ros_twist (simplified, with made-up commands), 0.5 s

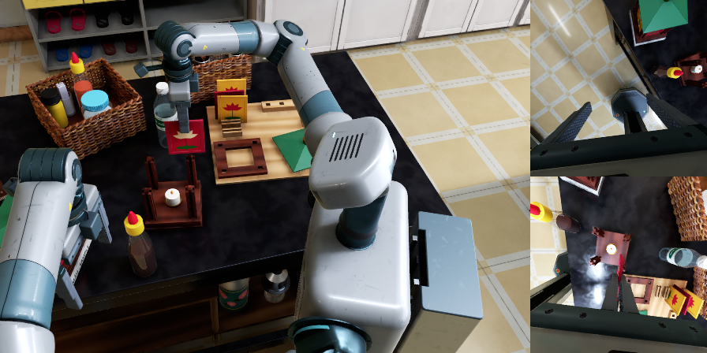R 484 -402 284, 0 -1 -100, 29 -96 1, 5. L 514 95 378, 0 0 -100, 0 -100 0, 128. Base. Camera 152 528 1188, 8 -66 -75, -99 -17 4

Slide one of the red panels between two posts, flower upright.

right_twist: {linear: {x: 0.038, y: 0.163, z: -0.015}, angular: {x: 0.01, y: 0.00, z: -0.02}}
right_gripper: {position: 0.000}
left_twist: {linear: {x: 0.000, y: 0.001, z: 0.000}, angular: {x: 0.00, y: 0.00, z: 0.00}}
left_gripper: {position: 0.128}
cmd_vel: {linear: {x: 0.000, y: 0.000}, angular: {z: 0.000}}
